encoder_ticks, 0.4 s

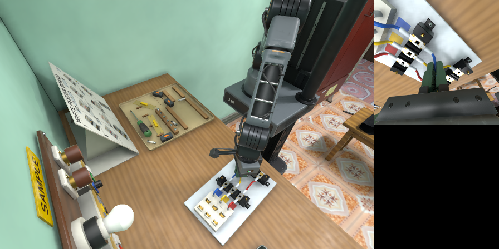R joints -34 36 107 1 37 66, 426 251 861, 0 1 -100, -53 -85 -1, 5. Torso joints 498. Base. Camera 796 447 1484, -41 -56 -72, -81 58 0
1658,2453,3270,2054,2465,2797,5,498,0,0,2048

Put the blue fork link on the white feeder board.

1658,2453,3270,2055,2466,2796,16,498,0,0,2048
